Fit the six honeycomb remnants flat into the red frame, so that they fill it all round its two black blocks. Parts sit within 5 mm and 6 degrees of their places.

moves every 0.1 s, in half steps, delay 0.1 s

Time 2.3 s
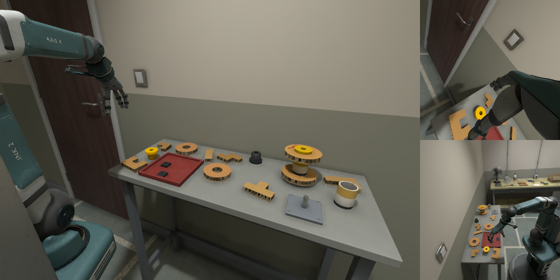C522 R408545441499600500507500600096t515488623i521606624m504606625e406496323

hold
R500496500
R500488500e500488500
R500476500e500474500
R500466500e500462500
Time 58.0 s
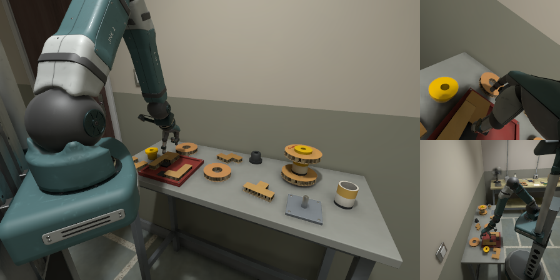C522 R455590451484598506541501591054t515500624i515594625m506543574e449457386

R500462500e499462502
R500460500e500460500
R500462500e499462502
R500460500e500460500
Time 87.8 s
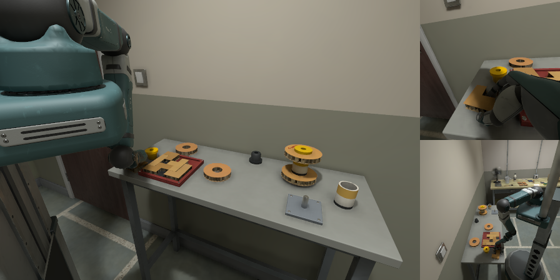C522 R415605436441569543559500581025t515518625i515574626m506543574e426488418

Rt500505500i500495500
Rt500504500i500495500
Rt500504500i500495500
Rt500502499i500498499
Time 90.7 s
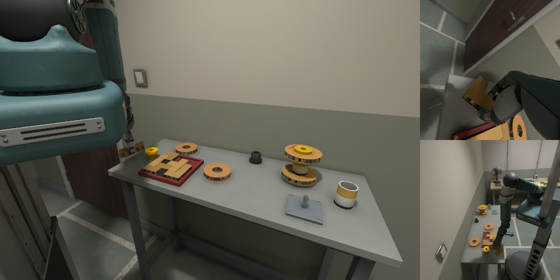C522 R419584438522597496456514589018t515523624i515568625m506543568e425443407

R552462511470442463500
R554472510470440469500
R555480509468440473500
R557484509467438479500
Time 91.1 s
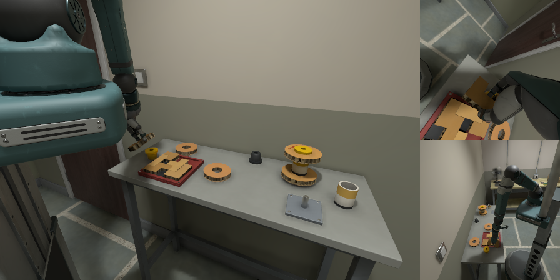C522 R431576439548587492431544557018t515523624i515568625m506543568e430434402

R558488507466436483500
R560492508465436489500
R560496508465436496500
R560500506464436502500
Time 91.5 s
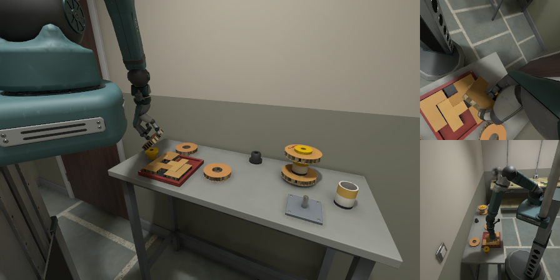C522 R443574441560580497420560507018t515523624i515568625m506543568e436435403

R562504507464436508500
R561508509464438513500
R559512510465440520500
R559516510467440527500
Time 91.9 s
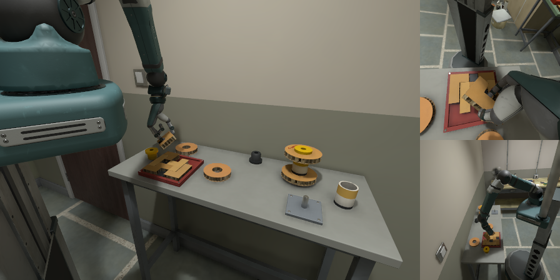C522 R457575443554584503425549455018t515523624i515568625m506543568e444443408

R558524512469442532500t501505499m500501499
R557534514471444537500
R551548513474450539500
R543564512480460537500
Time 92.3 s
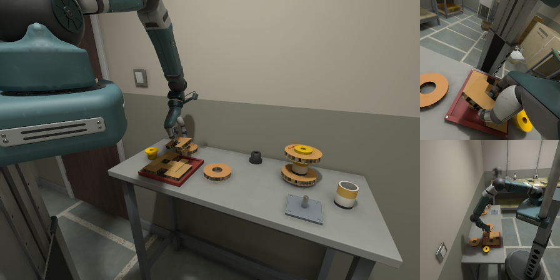C522 R470581445529596500444517419018t515523624i515568625m506544567e454458413

R528566510485472529500
R513554506493486517500
R503534503498494506500
hold
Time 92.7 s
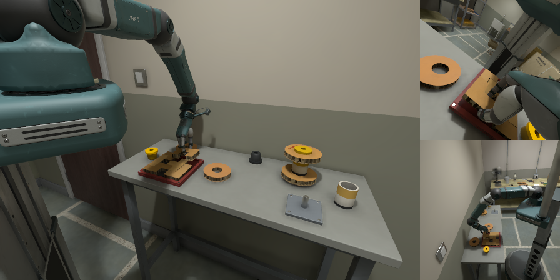C522 R475594447511599494458499409018t516523624i515568625m506544567e461479416

R497502501
hold
hold
hold
R499502502
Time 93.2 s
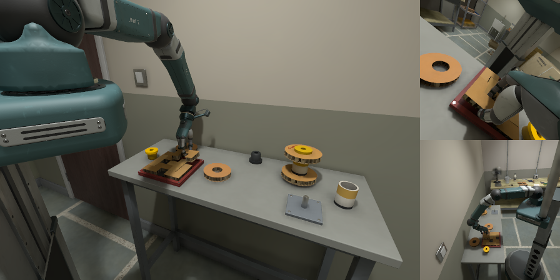C522 R474595447511599494458500409018t516523624i515568625m506544567e461481416

R498504504497500501500
R499504502
R500504500
R500508500
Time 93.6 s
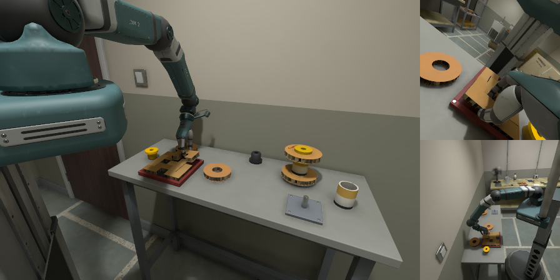C522 R474596447511599493458498409018t516523624i515568625m506544567e460483416

R500512500
R500512500
R500512500
hold
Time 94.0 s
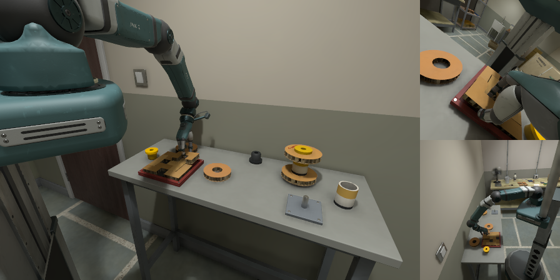C522 R474598447511599493458498409018t516523624i515568625m506544567e460485416

R499504497
R499500497
R499500497
hold
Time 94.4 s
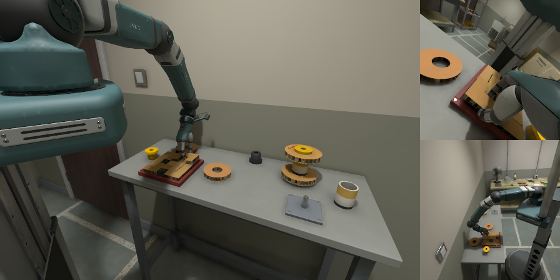C522 R474599447511599493458499409018t516523624i515568625m506544567e460486416

hold
R501500498499498502500
Rt501504499i500496499
Rt500501500i500499500
Rt500499500i500501500
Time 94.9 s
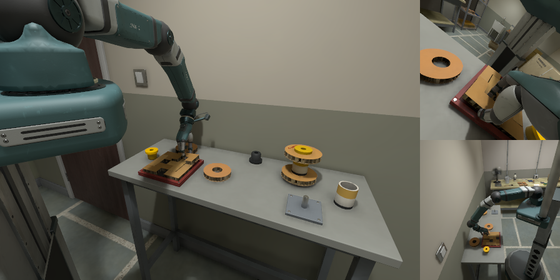C522 R474599447510599493459498409018t516523624i515568625m506544567e460486416

Rt500497500i500503500
Rt500495500i500505500
Rt500493500i500508500m500499503
Rt500496500i500506500m500499505
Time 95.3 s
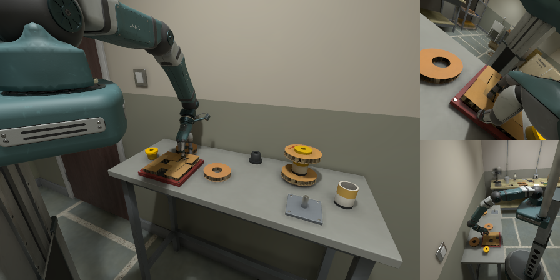C522 R474599447510599493459498409023t516520624i515571625m506544567e460486416

Ri500503500m500500505
Rm500500504
hold
hold
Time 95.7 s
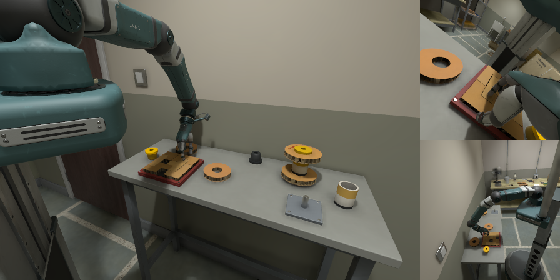C522 R474599447510599493459498409029t515516624i515577626m506543573e460486416

R500486500
R502468496
R506446481504502500500
R513432460510506498500
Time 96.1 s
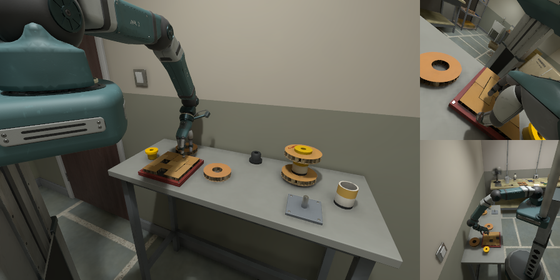C522 R474594446511599494459498409029t515516624i515577626m506543574e461483416

R522434433518510495500
R529446408522514494500
R531460393523516492500
R527472392524520491500
